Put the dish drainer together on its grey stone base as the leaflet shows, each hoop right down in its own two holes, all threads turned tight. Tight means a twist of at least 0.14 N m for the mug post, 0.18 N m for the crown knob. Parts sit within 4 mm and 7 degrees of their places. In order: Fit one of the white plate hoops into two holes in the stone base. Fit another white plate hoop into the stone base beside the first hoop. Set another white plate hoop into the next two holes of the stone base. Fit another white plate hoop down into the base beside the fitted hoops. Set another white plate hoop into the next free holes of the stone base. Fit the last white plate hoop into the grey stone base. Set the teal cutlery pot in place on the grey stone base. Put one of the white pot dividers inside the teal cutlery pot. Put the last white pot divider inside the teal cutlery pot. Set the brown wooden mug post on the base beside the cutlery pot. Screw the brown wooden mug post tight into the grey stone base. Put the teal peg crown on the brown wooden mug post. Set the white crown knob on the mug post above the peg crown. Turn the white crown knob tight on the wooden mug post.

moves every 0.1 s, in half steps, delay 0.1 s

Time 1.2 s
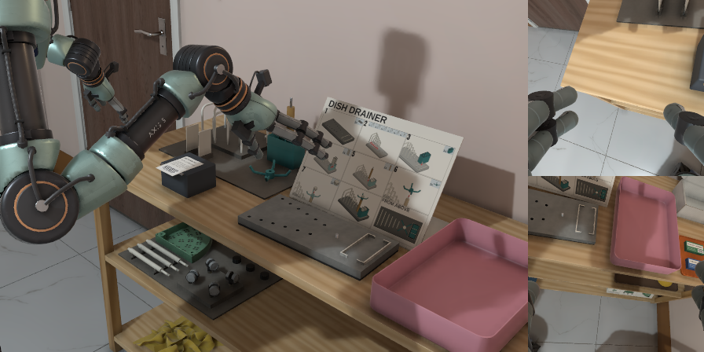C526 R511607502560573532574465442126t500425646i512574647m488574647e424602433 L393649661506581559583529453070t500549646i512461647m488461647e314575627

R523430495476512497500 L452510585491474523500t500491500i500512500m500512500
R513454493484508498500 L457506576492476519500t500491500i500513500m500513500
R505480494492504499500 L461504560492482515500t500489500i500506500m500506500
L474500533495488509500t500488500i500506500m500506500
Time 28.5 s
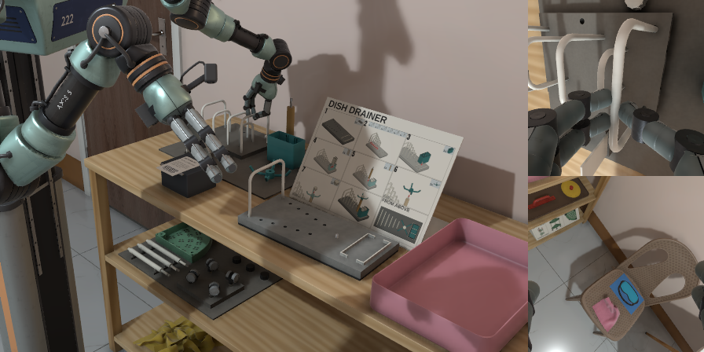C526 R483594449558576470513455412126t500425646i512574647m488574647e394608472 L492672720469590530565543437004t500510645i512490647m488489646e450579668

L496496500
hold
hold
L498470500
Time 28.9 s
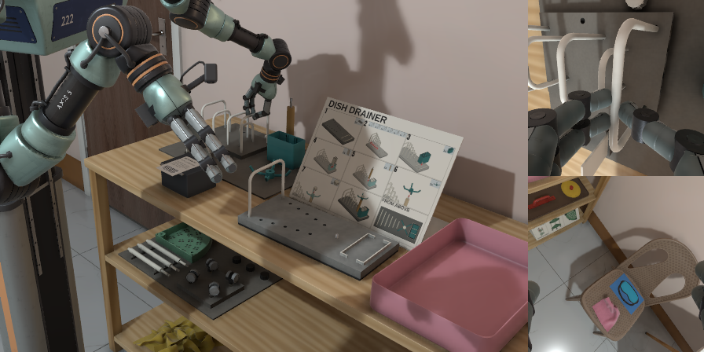C526 R483594449558576470513455412126t500425646i512574647m488574647e394608472 L492672720469590530565543437004t500510645i512490647m488489646e450579668

L498444498
L495432491500500504500
L490430479495500507500
L487430454490502517500
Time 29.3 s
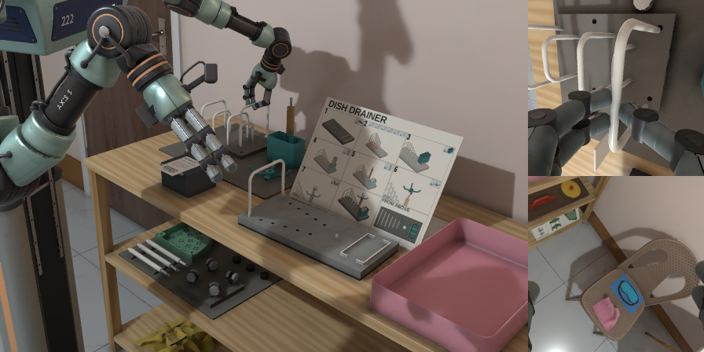C526 R482594449558576470513455412126t500425646i512574647m488574647e394608472 L492662719468590530564544437004t500510645i512490647m488489646e446572675

L482436428485506526500
L482448407481508528500
L483460399481512526500
L482472395482514520500
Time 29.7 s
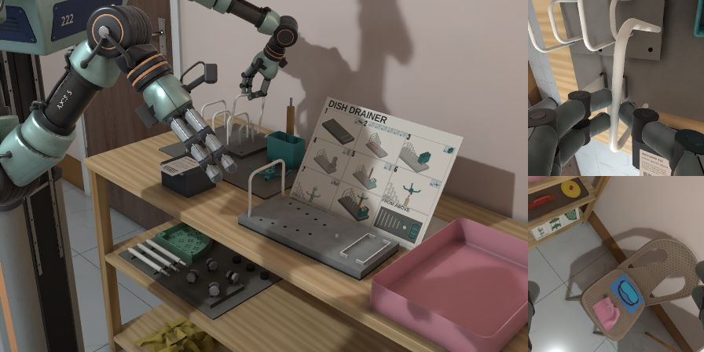C526 R483594449558576470513455412126t500425646i512574647m488574647e394608472 L488650703454586522553546429004t500510645i512490647m488489646e445563680

L480482395482516516500
L478488393481518512500
L476492391481518508500
L474494392483518504500
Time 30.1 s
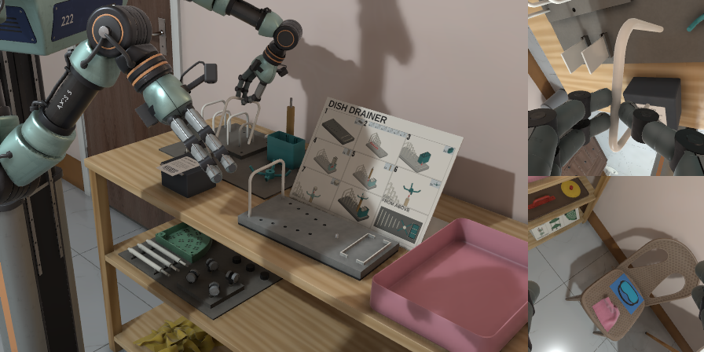C526 R482594449558576470513455412126t500425646i512574647m488574647e394608472 L485647681448583518538541417004t500510645i512490647m488489647e444563680

L472494392484518502500
L468492396484518500500
L461488399484516500500
R496498500 L452484406486516500500
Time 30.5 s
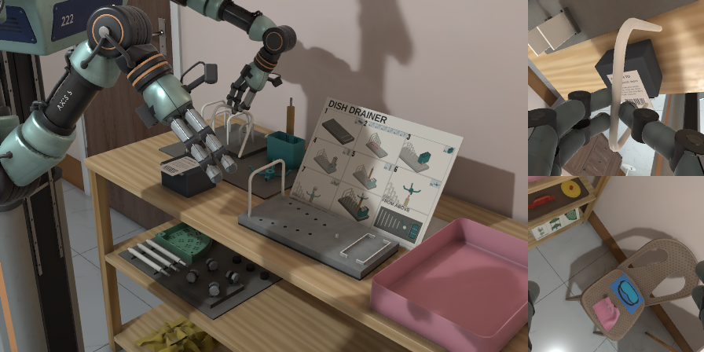C526 R483594449558576470513455412126t500425646i512574647m488574647e394608472 L479645658449585516525532409004t500510645i512490647m488489647e441566680

L445480413488516501500
L445478431492514501500
L451478450496510504500
L471486475498506502500
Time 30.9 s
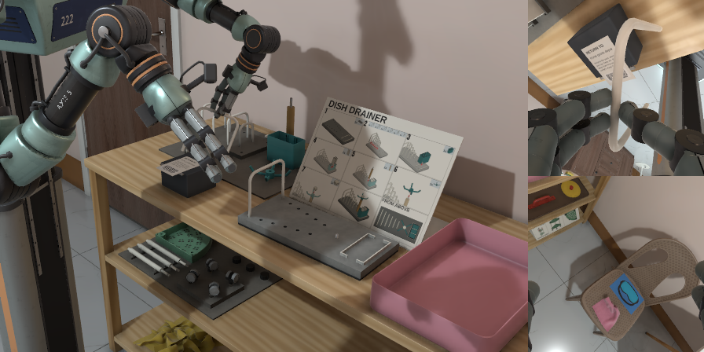C526 R482594449558576470513455412126t500425646i512574647m488574647e394608472 L468642641451586516514525404004t500510645i512490647m488489647e438568680

L489494493
hold
hold
hold
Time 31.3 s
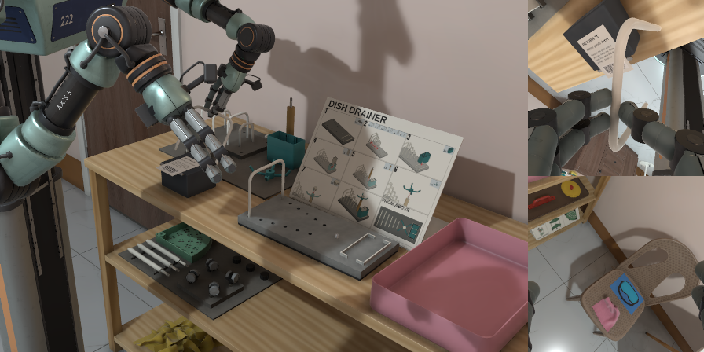C526 R482594449558576470513455412126t500425646i512574647m488574647e394608472 L465640639451586516512525404004t500510645i512490647m488489647e437567680

Lt500492497m500507497
B502497500
B507489500
B515478500
